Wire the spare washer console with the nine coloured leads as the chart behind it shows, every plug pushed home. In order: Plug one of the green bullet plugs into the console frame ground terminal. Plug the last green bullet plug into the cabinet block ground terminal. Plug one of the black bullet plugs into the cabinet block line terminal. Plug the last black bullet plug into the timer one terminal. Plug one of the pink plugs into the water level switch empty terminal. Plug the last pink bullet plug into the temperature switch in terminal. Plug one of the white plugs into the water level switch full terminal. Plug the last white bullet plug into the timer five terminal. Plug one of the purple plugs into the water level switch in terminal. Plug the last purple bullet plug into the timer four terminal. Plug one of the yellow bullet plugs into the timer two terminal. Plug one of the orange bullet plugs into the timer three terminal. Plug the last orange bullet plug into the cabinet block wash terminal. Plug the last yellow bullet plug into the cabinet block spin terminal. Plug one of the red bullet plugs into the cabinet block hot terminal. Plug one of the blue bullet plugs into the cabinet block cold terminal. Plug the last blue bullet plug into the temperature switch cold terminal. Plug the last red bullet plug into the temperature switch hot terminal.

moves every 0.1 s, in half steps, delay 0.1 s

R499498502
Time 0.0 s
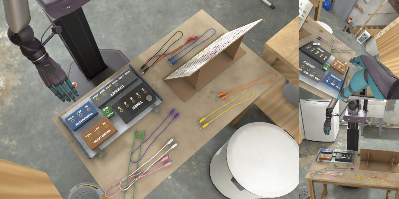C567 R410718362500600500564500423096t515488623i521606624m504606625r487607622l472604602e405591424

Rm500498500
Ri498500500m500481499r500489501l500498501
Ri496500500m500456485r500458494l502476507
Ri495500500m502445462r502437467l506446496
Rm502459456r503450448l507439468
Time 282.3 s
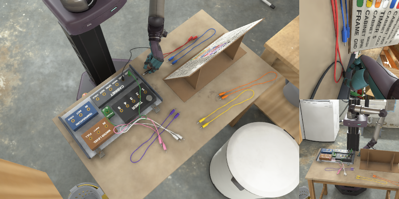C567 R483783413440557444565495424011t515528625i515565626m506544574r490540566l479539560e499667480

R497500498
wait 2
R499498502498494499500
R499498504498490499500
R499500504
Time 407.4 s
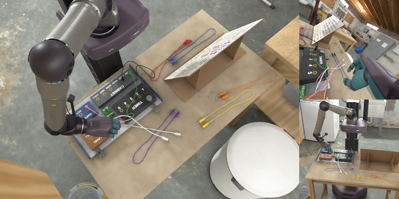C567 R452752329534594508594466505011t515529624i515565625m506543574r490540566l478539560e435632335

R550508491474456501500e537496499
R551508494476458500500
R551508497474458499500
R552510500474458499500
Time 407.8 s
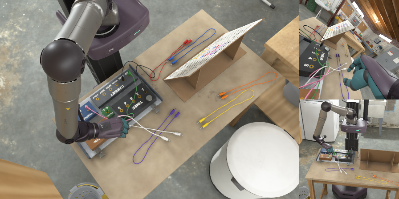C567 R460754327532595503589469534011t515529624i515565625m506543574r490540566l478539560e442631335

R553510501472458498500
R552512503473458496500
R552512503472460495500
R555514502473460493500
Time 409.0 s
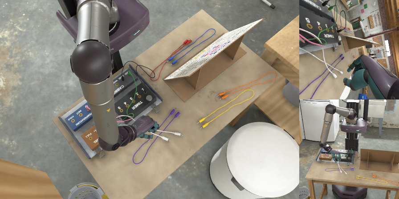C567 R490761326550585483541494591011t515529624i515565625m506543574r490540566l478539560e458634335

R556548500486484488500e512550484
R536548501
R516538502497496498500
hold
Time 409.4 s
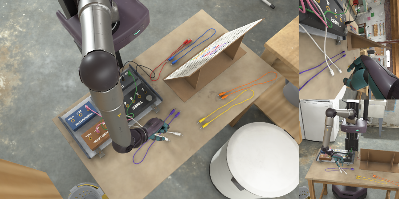C567 R501769326559579482530500596011t515529624i515565625m506543574r490540566l478539560e461642332

R502508501498500499500
hold
R499500502
hold
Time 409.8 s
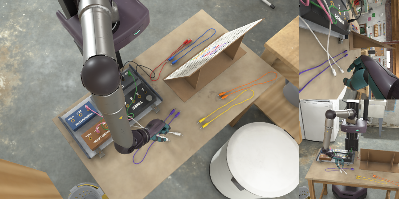C567 R502772326559579482529500596011t515529624i515565625m506543574r490540566l478539560e461644331

R499500502500500497500
R497510500500502490500
R496522502498502479500
R493530503496504470500
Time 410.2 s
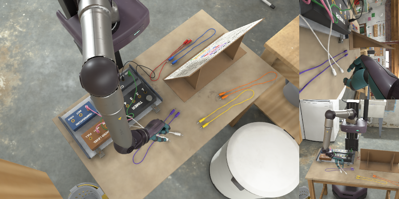C567 R502772326561577481530499596011t515529624i515565625m506543574r490540566l478539560e460645331

R493532503496504468500
R496534502495504465500
R496536502496504468500
R498536503497502476500
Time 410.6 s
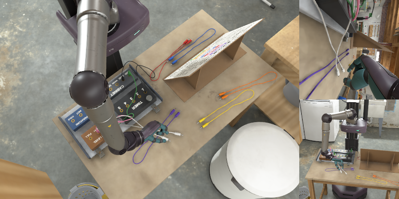C567 R501778326574563479531496595011t515529624i515565625m506543574r490540566l478539560e451656327

R498532503
R499526502
R499518502
R499510502
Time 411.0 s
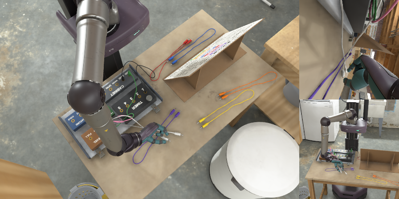C567 R501783326579557478531494595011t515529624i515565625m506543574r490540566l478539560e446665326

hold
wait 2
R500502503
R500504503
R500512503
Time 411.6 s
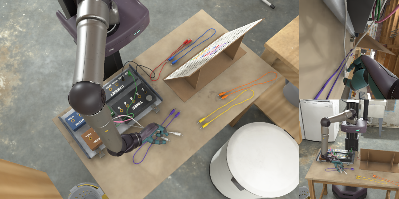C567 R501784326579557478531494595011t515529624i515565625m506543574r490540566l478539560e447667326

R499520502
R499520502
R499516502
hold
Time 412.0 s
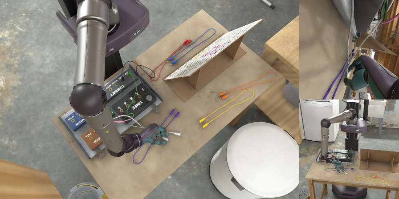C567 R501786326579557478531494595010t513529624i515565625m506543574r490540566l478539560e447669326

Rt504504500i501495500
Rt503504500
Ri501494500
Rt503505500i501493499
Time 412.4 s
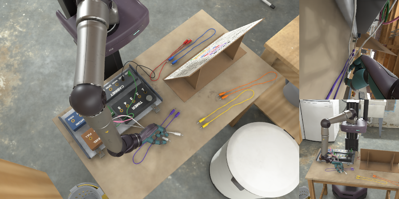C567 R501787326579557478531494595008t512531624i515564626m506543574r490540566l478539560e447670326

Ri501492499
Rt503505500i501491499
Rt503505500
Rt503505500i502490499
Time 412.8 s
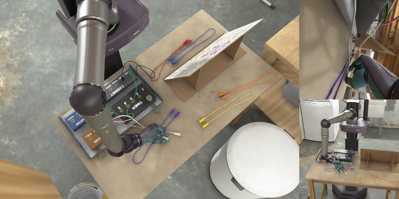C567 R501786326580556478531493595004t512535624i515562627m506544574r490540566l478539560e447670326

R501510498t503505500i502489499
Rt503506500i502489498
Rt503504499i502490497
Rt503508497i502485495m500500497r500500497l500500498
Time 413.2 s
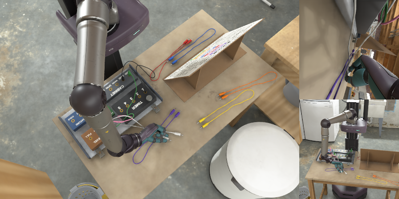C567 R501786326580556478531493595000t512537625i515561628m506544574r490540566l478539560e447670326

Rt504509497i503484495l501500497
Rt503509497i503483495m500500497r500500497
Rm500500497r500500497l501501497
Rm500500497r500500497
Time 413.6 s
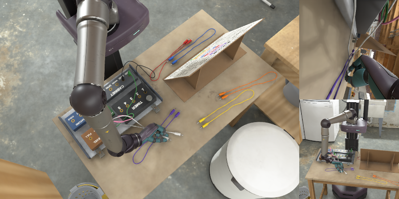C567 R501786327580556478531493595000t513538624i515561627m506544571r490540563l479539557e447670326

hold
Rm500500497r500500497l500500498
hold
Rt503513496i504479493m500500497r500501497l500500498
Rt503515495i504476492m500500497l500501498
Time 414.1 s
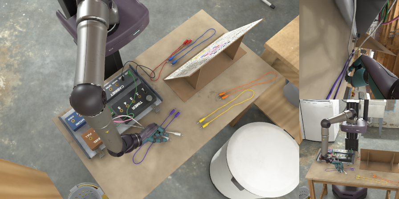C567 R501786327580556478531493595000t513538624i515561627m507544567r490540559l479540554e447670326

R501498498i504476491m500500497
R499476502m500501498r500501499
R499450502m500501498r500501499l500501499e492442501
R498424503t503515495i503482494
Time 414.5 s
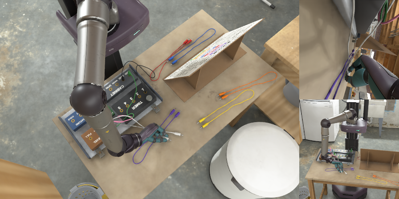C567 R501786326579557478531493595000t513537625i516558627m507544564r490541557l478541552e447669326

R497402505t503511496i502488496r499501499
R497386505t503510497i502490497
R495384507493500503500t503511497m500500501r500501500
R493396507488498506500t502512497
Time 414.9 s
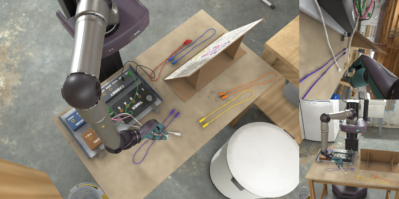C567 R501771327579557477532494595000t513535625i516557627m507545563r490542556l478542551e446654327

R490418510477496511500t502514496i501489496e505392535
R489444512470492518500t502512497i501490497e509406536
R489464512462492522500l501499501
R488478514461490524500m500500501
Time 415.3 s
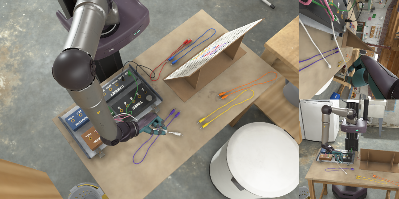C567 R499756328576559472530506595000t513536625i516558627m507545564r490543556l478542551e446635333

R485486514460488525500t502510497r500500501
R484492516462488527500
R484494516462486529500
R483496517464486531500
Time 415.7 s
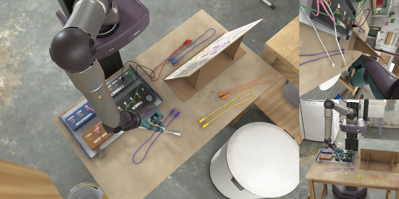C567 R497753329569562463521532592000t513536625i516558627m507545564r490543557l479541552e449624339

R481496516465484532500t502511496i502488496
R481496516465484532500i502489497m500500499r499500499
R481496516467484533500
R480496518469484534500
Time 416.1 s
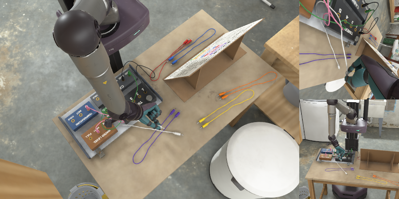C567 R494753331561565455506553584000t513536625i516558627m507545564r490542557l479541552e453616344

R479498519470482535500t502510497m500500501
R479498519471482534500e481488509
R477498518473482535500t502511497i501488496e450500494
R475498519473484538500t502510497e448508487
